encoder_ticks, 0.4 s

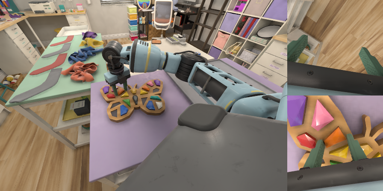R joints 108 39 -71 86 -101 98 46, 588 -250 38, 1 1 -100, -3 -100 -1, 48. L joints 15 126 40 110 128 -94 39, 414 336 286, 0 0 -100, 0 100 0, 110. Torso joints 329. Base. Head -43 46. Camera 198 -55 431, 51 -47 -72, -68 -73 0
3282,2497,1235,3025,893,3165,2569,48,2218,3481,2503,3298,3508,984,2493,110,329,0,0,2048,1560,2570

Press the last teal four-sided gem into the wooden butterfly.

3303,2496,1245,3027,908,3191,2571,48,2218,3481,2503,3298,3508,984,2493,110,329,0,0,2048,1561,2570
